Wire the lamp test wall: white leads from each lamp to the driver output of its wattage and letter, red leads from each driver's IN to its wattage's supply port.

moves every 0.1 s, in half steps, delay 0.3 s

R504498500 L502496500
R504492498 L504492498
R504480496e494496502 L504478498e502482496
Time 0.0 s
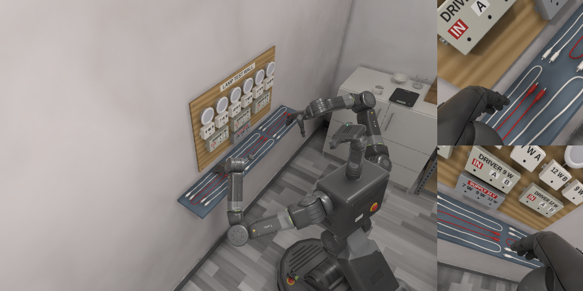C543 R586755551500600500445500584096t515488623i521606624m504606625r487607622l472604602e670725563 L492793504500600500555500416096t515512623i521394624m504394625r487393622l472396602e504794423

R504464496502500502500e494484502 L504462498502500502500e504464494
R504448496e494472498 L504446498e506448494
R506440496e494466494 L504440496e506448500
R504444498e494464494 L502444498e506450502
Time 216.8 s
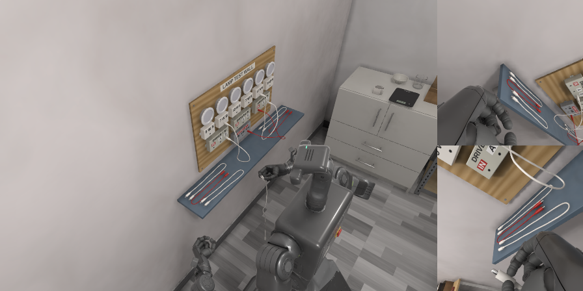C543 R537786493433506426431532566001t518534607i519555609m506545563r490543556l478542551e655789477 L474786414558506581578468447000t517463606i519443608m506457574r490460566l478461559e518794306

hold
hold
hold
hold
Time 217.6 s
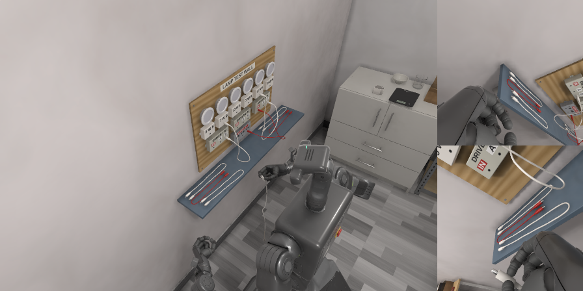C543 R537786493433506426431532566001t518534607i519555609m506545563r490543556l478542551e655789477 L474786414558506581578468447000t517463606i519443608m506457574r490460566l478461559e518794306

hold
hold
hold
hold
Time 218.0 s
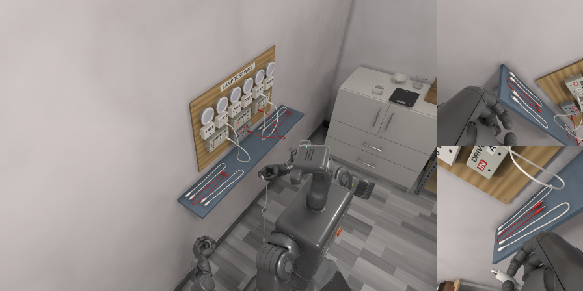C543 R537786493433506426431532566001t518534607i519555609m506545563r490543556l478542551e655789477 L474786414558506581578468447000t517463606i519443608m506457574r490460566l478461559e518794306

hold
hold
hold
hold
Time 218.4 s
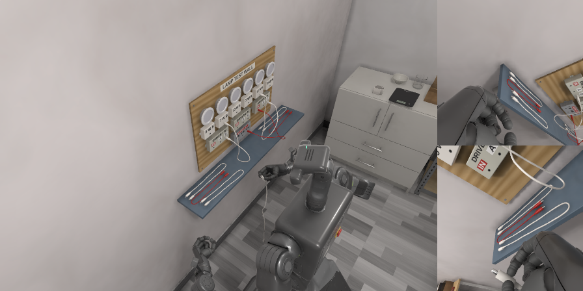C543 R537786493433506426431532566001t518534607i519555609m506545563r490543556l478542551e655789477 L474786414558506581578468447000t517463606i519443608m506457574r490460566l478461559e518794306

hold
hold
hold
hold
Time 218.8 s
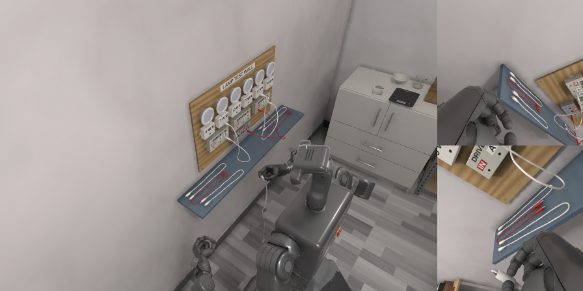C543 R537786493433506426431532566001t518534607i519555609m506545563r490543556l478542551e655789477 L474786414558506581578468447000t517463606i519443608m506457574r490460566l478461559e518794306

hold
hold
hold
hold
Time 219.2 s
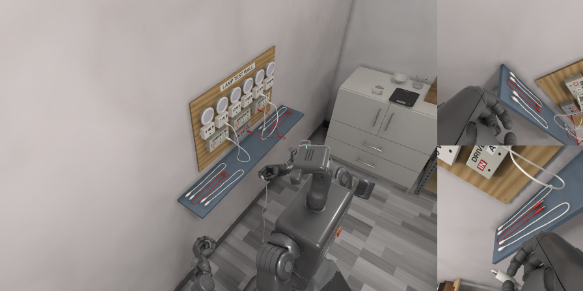C543 R537786493433506426431532566001t518534607i519555609m506545563r490543556l478542551e655789477 L474786414558506581578468447000t517463606i519443608m506457574r490460566l478461559e518794306

R509492522496506492500
R522484547491512484500
R539474580483522473500
R550470600478528465500
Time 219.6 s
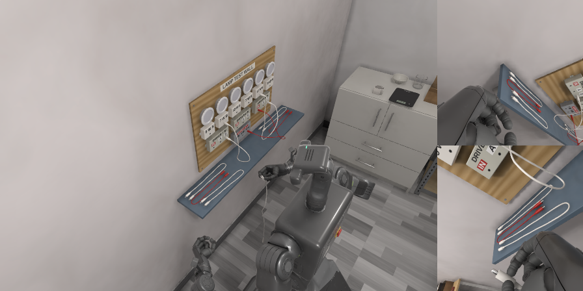C543 R537786493433506426431532566001t518534607i519555609m506545563r490543556l478542551e655789477 L474786414558506581578468447000t517463606i519443608m506457574r490460566l478461559e518794306

R557464615476532461500
R557462619476532459500t503514492i503487491
R553462622476534459500t503516491i503485490
R543464620476534457500t503518489i504484488
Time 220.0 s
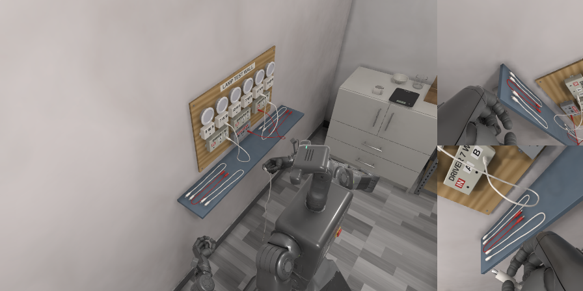C543 R543782507425511435446548570001t518534607i519555609m506545563r490543556l478542551e660779483 L474786414558506581578468447000t517463606i519443608m506457574r490460566l478461559e518794306

R523468619476534457500t503520488i504482487
R499472616474534457500t504522486i505480485
R467478617474534457500t504523485i505480484
R441484613476534457500
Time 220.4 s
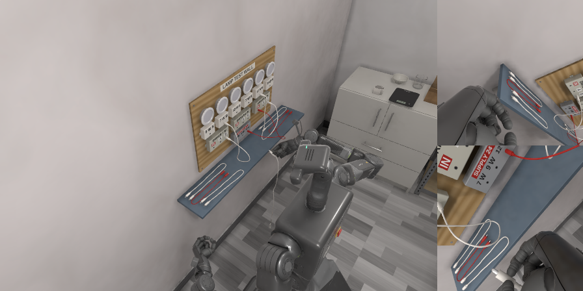C543 R554776530417523450478569569001t518534607i519555609m506545563r490543556l478542551e662764493 L474786414558506581578468447000t517463606i519443608m506457574r490460566l478461559e518794306

R421490609476534457500
R411492608478532461500e350344583
R403494604485522473500e337386565
R404498596495510488500e344430545
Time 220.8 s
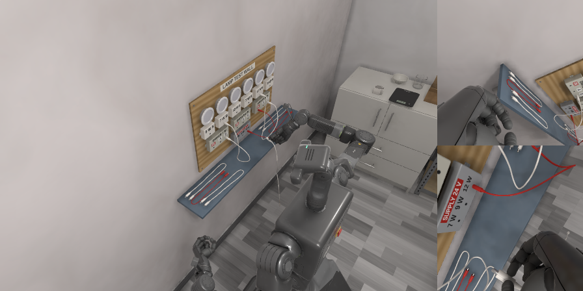C543 R551772550416537461509581558001t518534608i519555609m506545563r490543556l478542551e651741512 L474786414558506581578468447000t517463606i519443608m506457574r490460566l478461559e518794306

R420500579e375464526
R441498559
R469498533
R489498512
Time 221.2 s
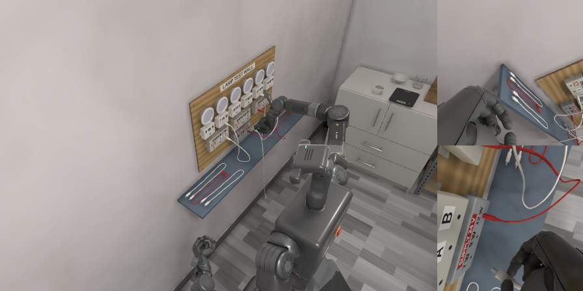C543 R535772571419551470536582544001t519534608i519554609m506545563r490543556l478542551e622717526 L474786414558506581578468447000t517463606i519443608m506457574r490460566l478461559e518794306

Rt502519488i504484489m500500499r499501499l500500499
Rt501514491i503488492
Rt501512493i502490494
hold
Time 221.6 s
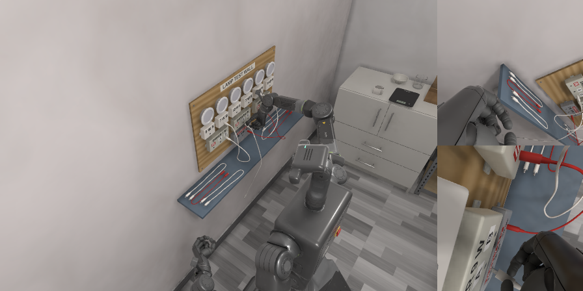C543 R524772581420552471537582544001t519534608i519554609m506545563r490543556l478542551e609715528 L474786414558506581578468447000t517463606i519443608m506457574r490460566l478461559e518794306

hold
hold
hold
hold
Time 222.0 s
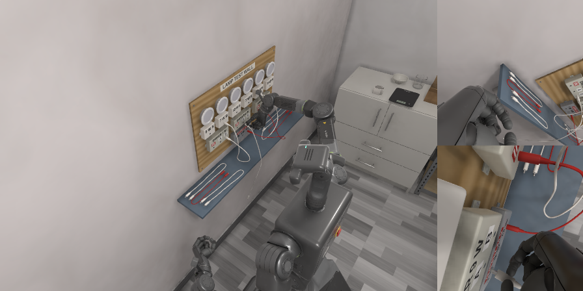C543 R525772581419552471537582544001t519534607i520554609m506545562r489543555l478542550e609715528 L474786414558506581578468447000t517463606i519443608m506457574r490460566l478461559e518794306

hold
hold
hold
hold
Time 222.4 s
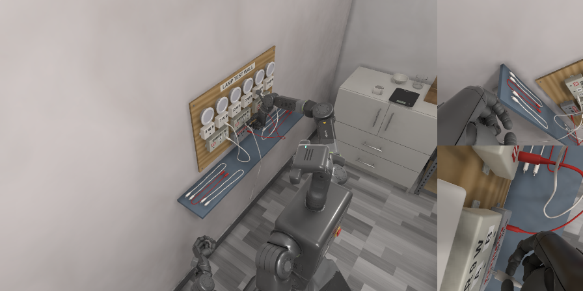C543 R525772581419552471537582544001t519534607i521554609m506545562r489543555l478542550e609715528 L474786414558506581578468447000t517463606i519443608m506457574r490460566l478461559e518794306

hold
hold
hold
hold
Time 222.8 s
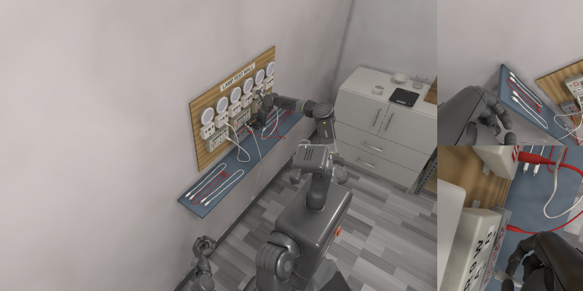C543 R525772581419552471537582544000t519534607i521554610m506545562r489543555l478542550e609715528 L474786414558506581578468447000t517463606i519443608m506457574r490460566l478461559e518794306

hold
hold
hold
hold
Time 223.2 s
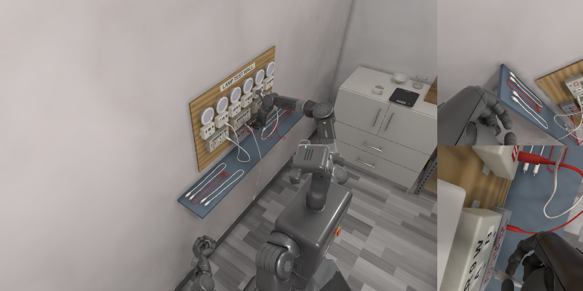C543 R525772581419552471537582544000t519534607i521554610m506545562r489543555l478542550e609715528 L474786414558506581578468447000t517463606i519443608m506457574r490460566l478461559e518794306

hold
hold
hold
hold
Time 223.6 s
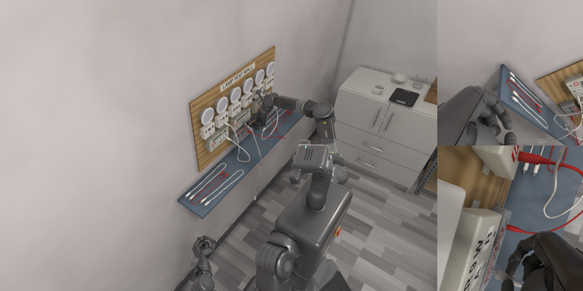C543 R525772581419552471537582544000t519534607i521555610m506545562r489543555l478542550e609715528 L474786414558506581578468447000t517463606i519443608m506457574r490460566l478461559e518794306

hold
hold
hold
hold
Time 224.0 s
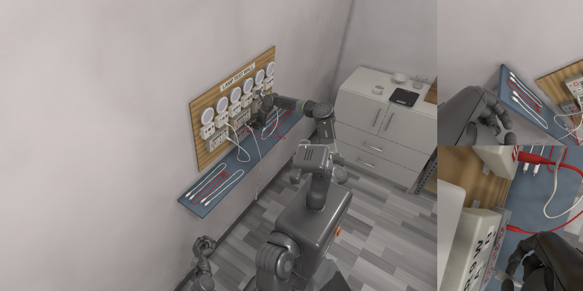C543 R525772581419552471537582544001t519534607i521555610m506545562r489543555l478542550e609715528 L474786414558506581578468447000t517463606i519443608m506457574r490460566l478461559e518794306

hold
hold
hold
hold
